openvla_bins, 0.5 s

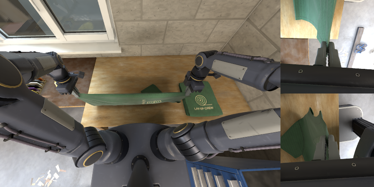R 273 -4 595, 0 60 80, 4 80 -60, 4. L -363 6 589, 0 60 80, 4 80 -60, 4. Base. Head -2 61. Camera 1584, 0 -48 -87

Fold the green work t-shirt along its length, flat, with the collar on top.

127 125 107 128 128 128 0 128 121 110 128 128 128 0 128 128 128 128 128
